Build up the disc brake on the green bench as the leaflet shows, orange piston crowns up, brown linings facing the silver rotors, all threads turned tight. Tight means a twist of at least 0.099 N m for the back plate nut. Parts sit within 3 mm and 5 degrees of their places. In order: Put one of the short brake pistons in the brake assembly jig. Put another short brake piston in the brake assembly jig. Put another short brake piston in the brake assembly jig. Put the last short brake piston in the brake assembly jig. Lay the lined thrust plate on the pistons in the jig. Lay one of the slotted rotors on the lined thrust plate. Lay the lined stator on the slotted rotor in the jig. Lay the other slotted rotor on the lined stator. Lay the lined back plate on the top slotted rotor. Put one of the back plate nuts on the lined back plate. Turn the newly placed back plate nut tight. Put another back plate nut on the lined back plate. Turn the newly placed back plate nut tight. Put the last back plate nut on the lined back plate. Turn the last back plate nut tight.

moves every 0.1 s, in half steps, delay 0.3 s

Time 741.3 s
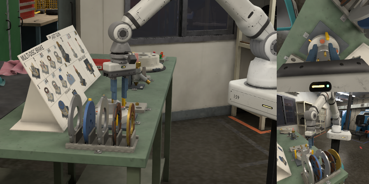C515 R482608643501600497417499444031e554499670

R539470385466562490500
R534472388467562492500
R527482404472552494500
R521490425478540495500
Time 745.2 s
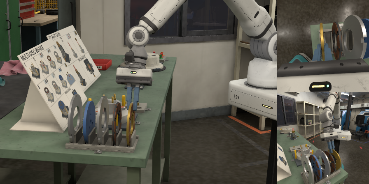C515 R493607599495592462401500514008e561497658

R507402550497500499500
R508402570498504496500
R507416579497512490500
R507436577495524485500
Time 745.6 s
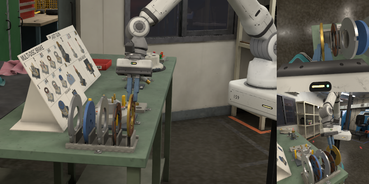C515 R494598601495593462401500514008e565492661

R503464570491538473500
R500488564487552464500
R495510558479562457500
R493522555472570456500
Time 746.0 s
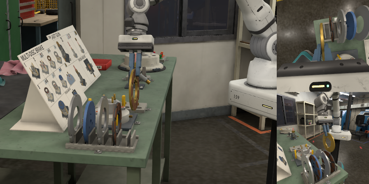C515 R495581616498592461403507522008e572484671

R492528553465574457500
R490528552458574460500
R487526551455574467500
R484526553451574473500
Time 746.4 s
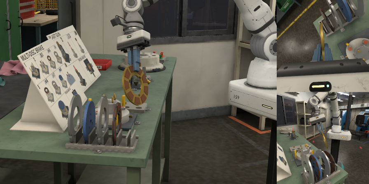C515 R495582627504585448426538555008e569484679

R481524552447574479500
R480524554444572485500
R478522555441572493500
R477522558443572501500
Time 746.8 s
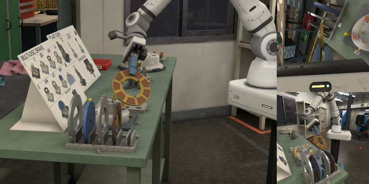C515 R491588637488565425473571565008e566485688

R476522561444572509500
R477522562447568515500
R481528556456558519500
R486532545467546519500
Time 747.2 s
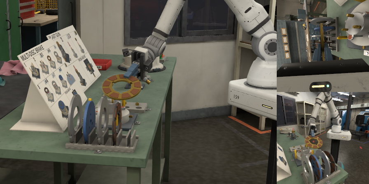C515 R486593649449534421506593536008e559490695

R494536525480530514500
R499536512489516510500
R501530502
R500520500
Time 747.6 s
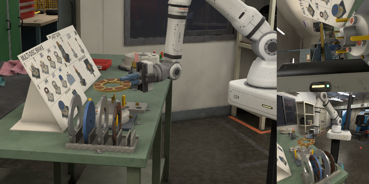C515 R482599661417506445504600504008e546504694

R501508497
R502500499
hold
hold
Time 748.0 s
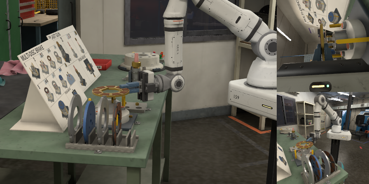C515 R482606663413501451501600500008e540513692

hold
hold
R502494499497500504500
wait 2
R500496500497500504500
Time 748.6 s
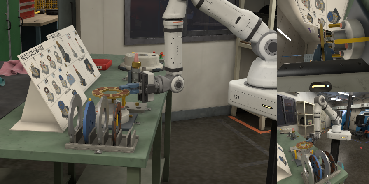C515 R482607663413501451501600500008e539513692

hold
hold
R501498502
R499500503497502504500
R499504503497504504500
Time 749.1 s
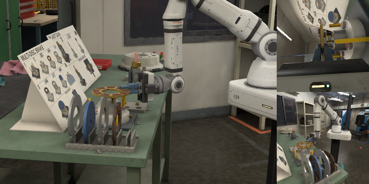C515 R482606663413500451500600499008e539514692

R498508501
R500510500500502500500
R501508502
R501508502
